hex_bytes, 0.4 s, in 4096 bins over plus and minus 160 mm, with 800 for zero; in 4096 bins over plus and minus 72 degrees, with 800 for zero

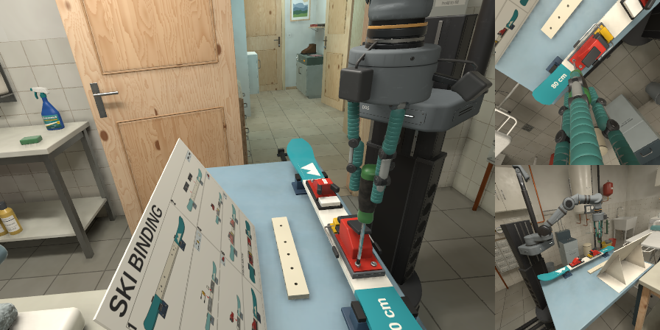R 176 231 369, 0 100 1, 1 -1 100, 31. Base. Camera 471, -3 45 89, 100 7 0

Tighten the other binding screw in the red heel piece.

8188048017FF7FFD21E07800800800
